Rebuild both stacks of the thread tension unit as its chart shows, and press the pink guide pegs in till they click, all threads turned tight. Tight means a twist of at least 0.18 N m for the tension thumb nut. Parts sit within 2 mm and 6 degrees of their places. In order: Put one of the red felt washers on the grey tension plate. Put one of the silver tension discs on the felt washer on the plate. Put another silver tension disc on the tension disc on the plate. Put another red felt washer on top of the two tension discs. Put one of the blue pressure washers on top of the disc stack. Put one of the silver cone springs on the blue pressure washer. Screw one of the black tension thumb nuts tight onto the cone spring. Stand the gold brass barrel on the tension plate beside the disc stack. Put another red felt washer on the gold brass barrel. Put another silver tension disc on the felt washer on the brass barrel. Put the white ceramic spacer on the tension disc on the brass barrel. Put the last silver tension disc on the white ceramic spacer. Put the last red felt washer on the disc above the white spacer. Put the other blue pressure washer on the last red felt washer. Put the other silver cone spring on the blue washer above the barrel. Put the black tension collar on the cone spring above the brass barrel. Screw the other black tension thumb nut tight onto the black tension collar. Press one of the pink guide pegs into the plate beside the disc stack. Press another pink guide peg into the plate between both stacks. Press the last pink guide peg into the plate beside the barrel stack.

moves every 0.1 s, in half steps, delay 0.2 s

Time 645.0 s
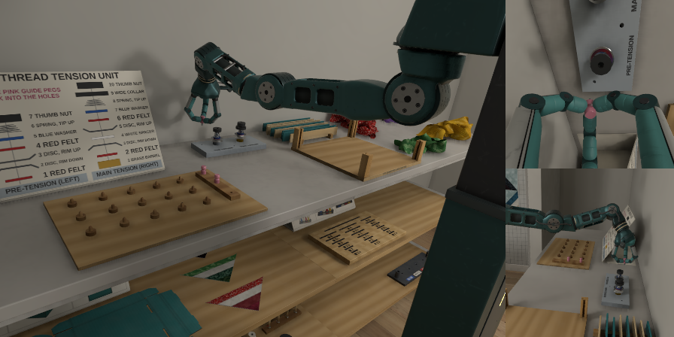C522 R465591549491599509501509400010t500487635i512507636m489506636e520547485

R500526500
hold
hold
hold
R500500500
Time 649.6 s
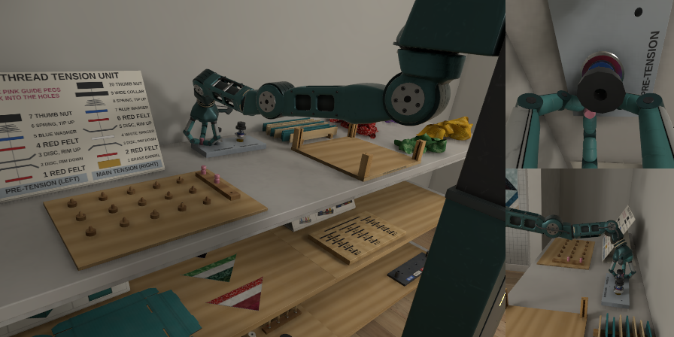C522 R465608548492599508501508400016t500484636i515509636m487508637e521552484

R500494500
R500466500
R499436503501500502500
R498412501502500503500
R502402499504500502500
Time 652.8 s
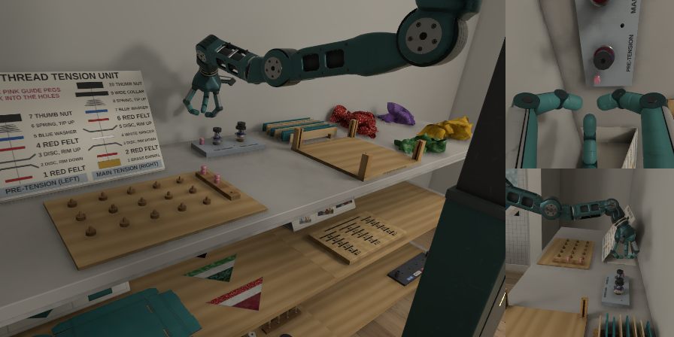C522 R465583549488599511501511401023t500480636i517510636m483510637e522531483

hold
hold
R506498475499498498500
R513500448498494497500
R520502421498490497500
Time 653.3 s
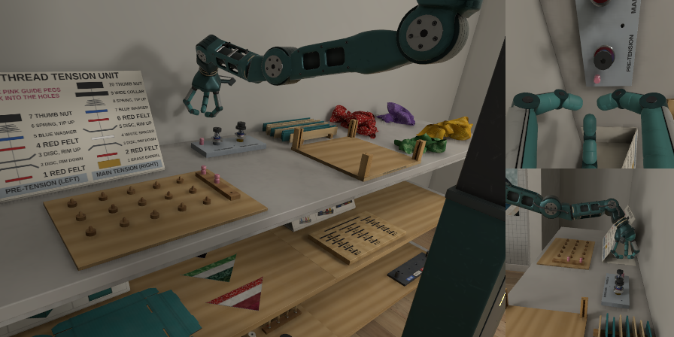C522 R465583549488599511501511401023t500480636i517510636m483510637e523530483

R525498406497488495500
R528500395494486494500
R528500395494486494500
R529500397494486494500
R528500398496484493500
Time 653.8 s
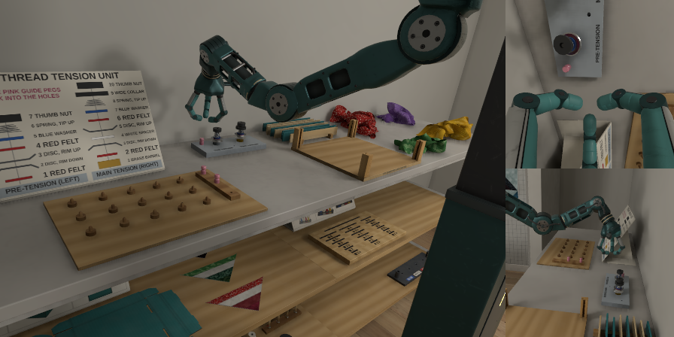C522 R470583528491599508510509401023t500480636i517510636m483510637e527552472

R527500396496482493500
R528500395494482494500
R528500395493482492500
R527500396495480491500
R528502398496478493500
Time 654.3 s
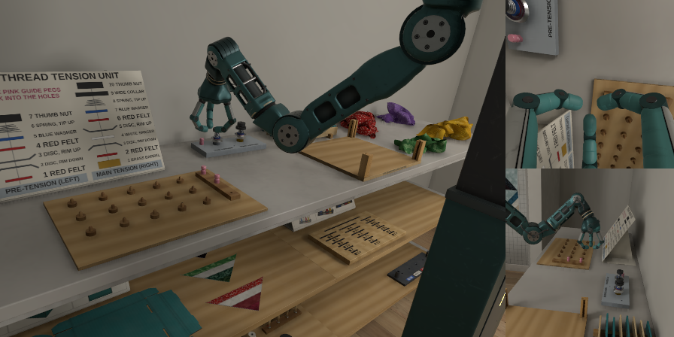C522 R478583501494600504524506403023t500480636i517510636m483510637e532566458

R527510400496478493500
R520538421496484493500
R513566448497490495500
R508572474
R502558492498498501500
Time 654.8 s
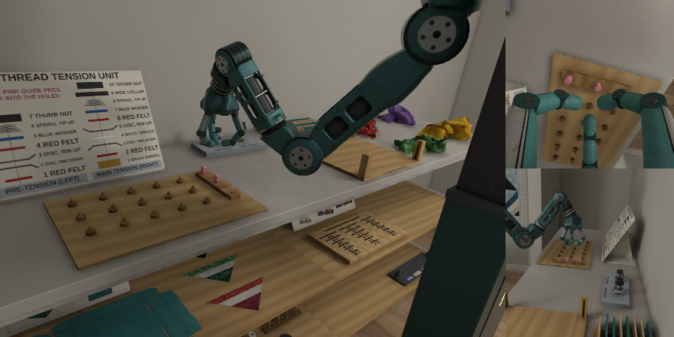C522 R484586476499600501541501409023t500480636i517510636m483510637e538574445

R500532500
hold
hold
hold
R500514500
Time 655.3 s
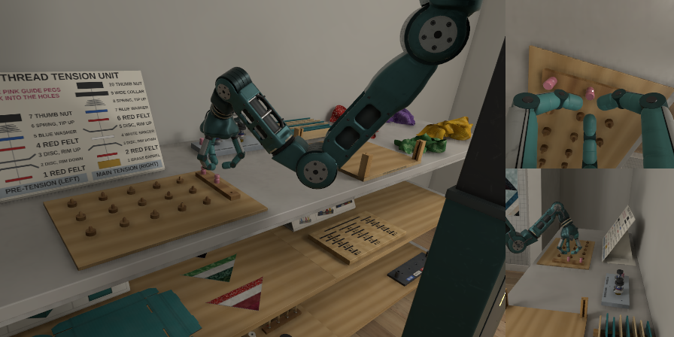C522 R485598472500600500543500410023t500480636i517510636m483510637e545579442

R500530500
R502540499
R500538500
R500530500
R500518500
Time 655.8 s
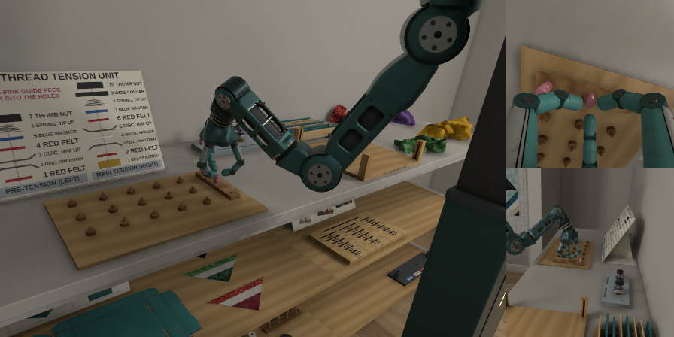C522 R485604472500600500543500410023t500480636i517510636m483510637e547580442

R500508500
hold
hold
Rt500503500i498499500m503498499
Rt500506500i496498500m505497499
Rm505497500
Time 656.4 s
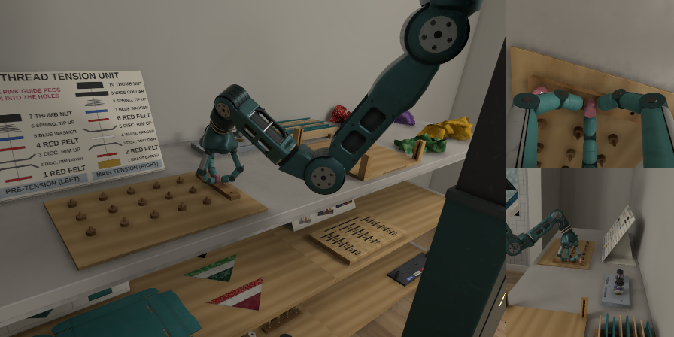C522 R485608472500600500543500410023t500480636i517510636m483510637e549581441

Rt500504500i496498500m504498500
Rt500504500i496498500m504498500
Rt500499500i498499500m504497500
Rt500502498i496498497m504498497
Rt500506495i492495493m508495493
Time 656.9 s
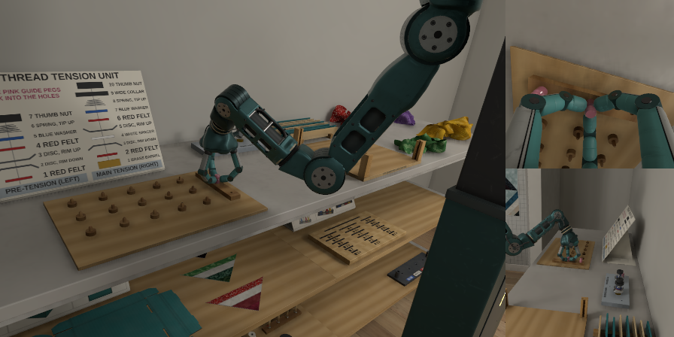C522 R485608472500600500543500410012t500486637i513508636m488507637e549581441

Rt500508494i490494492m510494491
hold
hold
R500490500
R500476500i490494492m510494492
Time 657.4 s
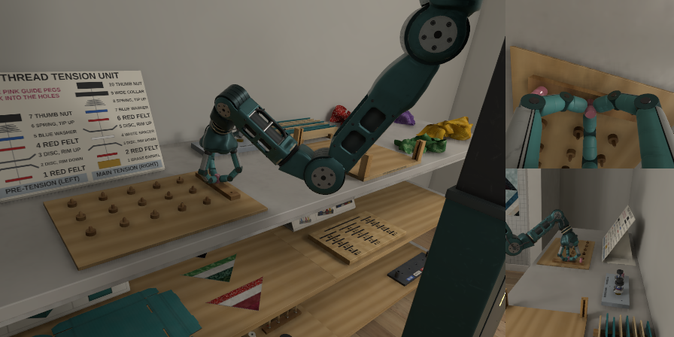C522 R485608472500600500543500410010t500487636i512507636m489506636e549581441

R500458500
R501442502t500508495i489493492
R501420502m511494491
R499406510
R503420540499502498500
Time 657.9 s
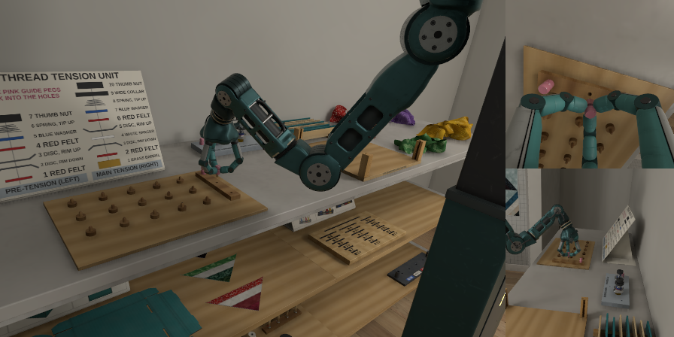C522 R486600472499600500543500410010t500487636i512507635m489506636e546579442

R507448575499504498500
R511474596499506498500
R509490606500508500500
R511500609
R510500608503504501500
